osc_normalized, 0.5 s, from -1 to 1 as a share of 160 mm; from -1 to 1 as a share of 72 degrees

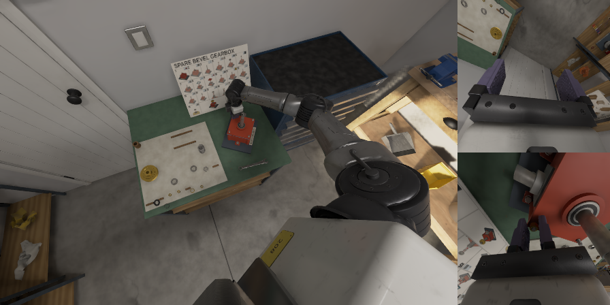R 537 -420 930, 0 0 -100, -91 41 0, 20. L 487 395 1433, 0 0 -100, 0 100 0, 94. Base. Head -45 68. Camera 200 -40 1627, 26 -26 -93, -71 -71 0

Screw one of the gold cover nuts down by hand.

[-0.004, -0.001, -0.002, -0.001, 0.000, 0.595, 0.57, 0.000, 0.000, 0.000, 0.000, 0.000, 0.000, -1.00, 0.000, 0.000, 0.000, 0.000, 0.000]
